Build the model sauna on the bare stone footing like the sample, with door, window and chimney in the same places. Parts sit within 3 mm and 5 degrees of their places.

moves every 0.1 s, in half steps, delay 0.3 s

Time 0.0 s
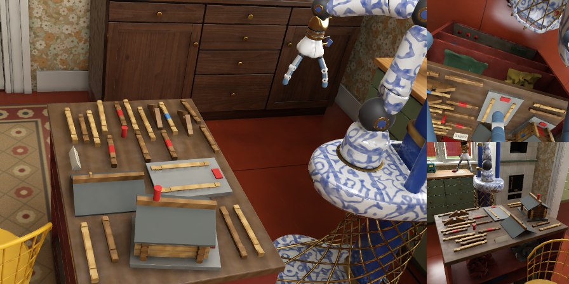C534 R616691644501600499515499401142t500418647i571541647m429541647e678604598

hold
R500494500
R500482500e500482500
R500464500e500464500
R500450500e500454500
R500446500e503456499
R500452500e502456501
R500458500e499456502
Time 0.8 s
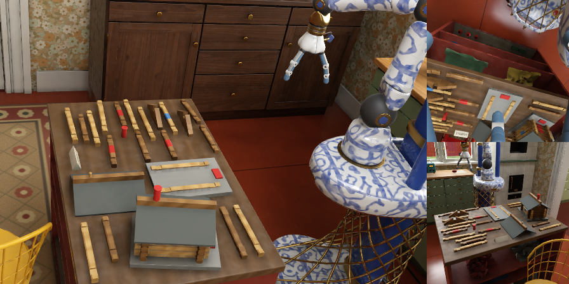C534 R616686644501600499515499401142t500418647i571541647m429541647e679601598

R500466500e496456501
R500480500e494466500
hold
hold
hold
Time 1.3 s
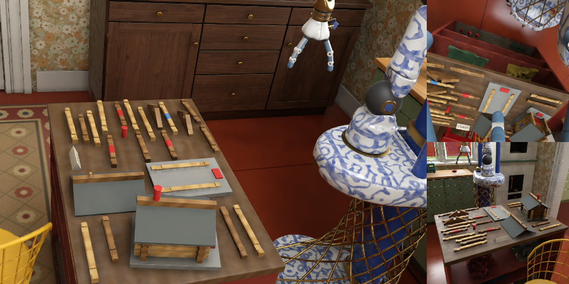C534 R616675644501600499515499401142t500418647i571541647m429541647e679589598

hold
hold
B502498501
B508493503
B516487506
B524480509
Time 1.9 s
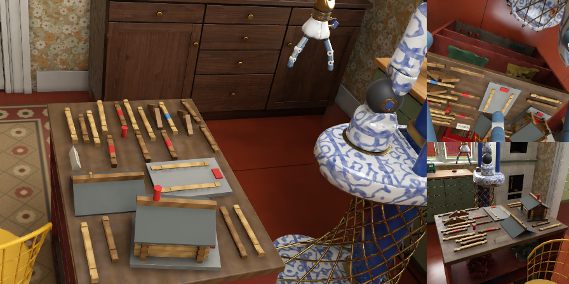C534 R616675644501600499515499401142t500418647i571541647m429541647e678587598

R497500501 B530474511
B536469514
B541465516
B546462517
B549460518
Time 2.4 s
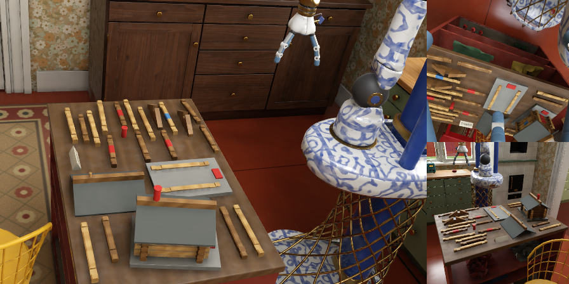C534 R603675649501600499518499402142t500418647i571541647m429541647e668587605

B550458519
B551457520
B551458519
B550459519
B546461517
